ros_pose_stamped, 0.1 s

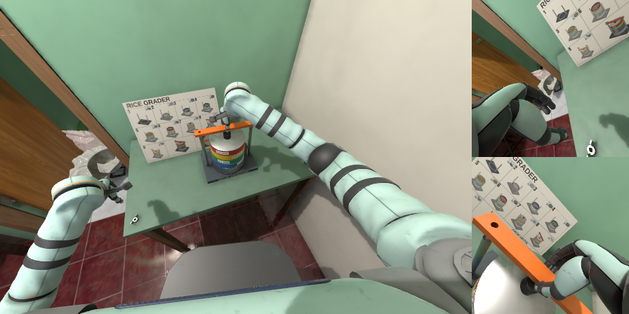R 578 -15 248, 0 2 -100, 98 21 1, 22, tips 13 20 105, 19 55 106, 4 56 105. L 354 370 166, 0 0 -100, -79 -61 0, 36, tips 13 -15 105, 17 -63 105, 4 -64 105. Base. Head -5 49. Camera 94 -6 672, 61 -6 -79, -9 -100 1
right_pose: {position: {x: 0.5783, y: -0.0148, z: 0.2475}, orientation: {x: -0.629, y: -0.777, z: -0.008, w: 0.005}}
right_gripper: {position: 0.0224}
right_thumb: {thumb_x: 0.0134, thumb_y: 0.0205, thumb_z: 0.1046}
right_index: {index_x: 0.0189, index_y: 0.0552, index_z: 0.1057}
right_middle: {middle_x: 0.0036, middle_y: 0.0558, middle_z: 0.1050}
left_pose: {position: {x: 0.3537, y: 0.3703, z: 0.1664}, orientation: {x: 0.897, y: -0.442, z: -0.001, w: 0.002}}
left_gripper: {position: 0.0361}
left_thumb: {thumb_x: 0.0129, thumb_y: -0.0150, thumb_z: 0.1047}
left_index: {index_x: 0.0175, index_y: -0.0634, index_z: 0.1050}
left_middle: {middle_x: 0.0037, middle_y: -0.0639, middle_z: 0.1049}
base: {forward: 0.0000, left: 0.0000, turn_left: 0.000}
head: {pan: -0.095, tilt: 0.864}

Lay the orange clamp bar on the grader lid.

right_pose: {position: {x: 0.5784, y: -0.0148, z: 0.2434}, orientation: {x: -0.629, y: -0.777, z: -0.008, w: 0.005}}
right_gripper: {position: 0.0076}
right_thumb: {thumb_x: 0.0153, thumb_y: 0.0426, thumb_z: 0.0976}
right_index: {index_x: 0.0171, index_y: 0.0411, index_z: 0.1007}
right_middle: {middle_x: 0.0038, middle_y: 0.0471, middle_z: 0.1014}
left_pose: {position: {x: 0.3536, y: 0.3703, z: 0.1664}, orientation: {x: 0.897, y: -0.442, z: -0.002, w: 0.001}}
left_gripper: {position: 0.0358}
left_thumb: {thumb_x: 0.0130, thumb_y: -0.0152, thumb_z: 0.1038}
left_middle: {middle_x: 0.0038, middle_y: -0.0640, middle_z: 0.1047}
